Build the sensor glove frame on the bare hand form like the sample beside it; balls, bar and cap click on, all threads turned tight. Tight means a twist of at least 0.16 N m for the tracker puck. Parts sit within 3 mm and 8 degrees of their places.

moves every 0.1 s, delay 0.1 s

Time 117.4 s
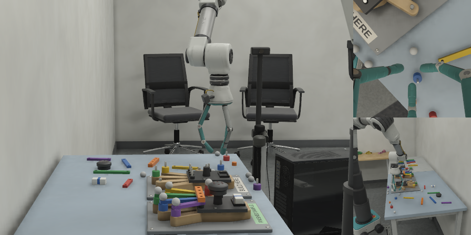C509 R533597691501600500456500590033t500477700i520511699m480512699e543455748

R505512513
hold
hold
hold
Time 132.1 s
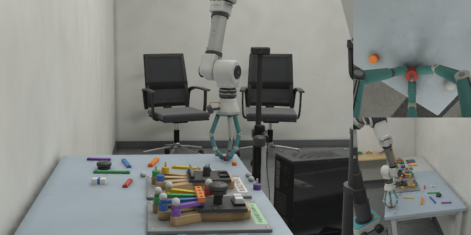C509 R542611728500600500484500599018t500484699i513507699m486508699e549452751

R497462484
R491460470
R485464457
R481473445
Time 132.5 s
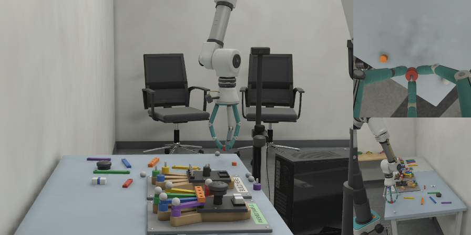C509 R540598722500600500484500599018t500484699i513507699m486508699e556444755

R478482440
R477490437
R476495437
R476498437
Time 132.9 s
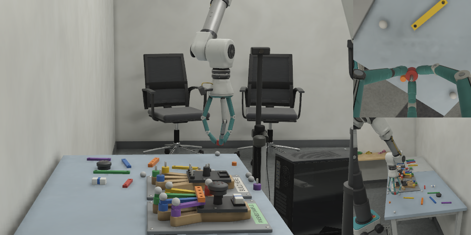C509 R533593705500600500484500599018t500484699i513507699m486508699e552447753

R476499437
R477499437
R477500438
R478500442
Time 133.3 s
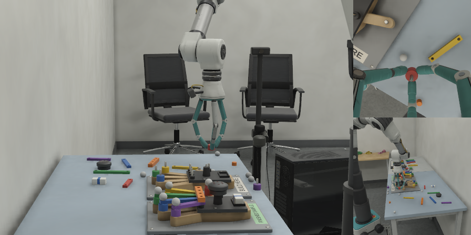C509 R524592682500600500484500599018t500484699i513507699m486508699e536459742

R481502448
R486503459
R490504470
R495503484
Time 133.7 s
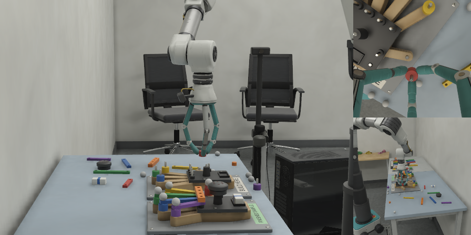C509 R518594665500600500484500599018t500484699i513507699m486508699e528466733

hold
hold
hold
hold
